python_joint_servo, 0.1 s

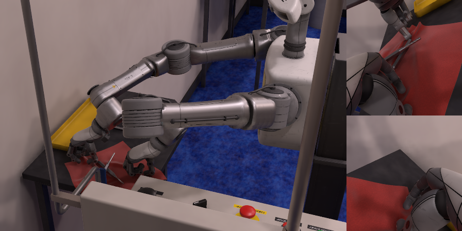R joints 88 2 -79 47 -124 61 -117, 703 212 3, 1 1 -100, 99 15 1, 9, tips 17 32 122, 18 69 123, 7 47 80, -11 43 71. L joints 91 62 -106 131 -137 76 -60, 494 223 4, 1 0 -100, -95 -32 -1, 11, tips 17 -31 122, 18 -70 124, 7 -47 80, -11 -43 71. Torso joints 629. Base. Camera 49 1444 1067, 22 -81 -54, -96 -26 1
right.servo_j([1.531, 0.043, -1.379, 0.814, -2.172, 1.059, -2.035])
right.gripper.move(0.009)
right.move_thumb(0.017, 0.032, 0.122)
right.move_index(0.018, 0.069, 0.123)
right.move_middle(0.007, 0.047, 0.080)
right.move_ring(-0.011, 0.043, 0.071)
left.servo_j([1.586, 1.079, -1.849, 2.286, -2.385, 1.322, -1.046])
left.gripper.move(0.011)
left.move_thumb(0.017, -0.031, 0.122)
left.move_index(0.018, -0.070, 0.124)
left.move_middle(0.007, -0.047, 0.080)
left.move_ring(-0.011, -0.043, 0.071)
torso.move(0.629)
base.move(0.000, 0.000, 0.000)

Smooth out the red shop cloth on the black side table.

right.servo_j([1.532, 0.076, -1.401, 0.877, -2.184, 1.123, -1.930])
right.gripper.move(0.012)
right.move_thumb(0.016, 0.031, 0.122)
right.move_index(0.017, 0.071, 0.124)
right.move_middle(0.007, 0.048, 0.079)
right.move_ring(-0.011, 0.043, 0.070)
left.servo_j([1.594, 1.104, -1.871, 2.305, -2.411, 1.263, -1.106])
left.move_thumb(0.017, -0.032, 0.122)
left.move_index(0.018, -0.069, 0.124)
left.move_middle(0.006, -0.047, 0.079)
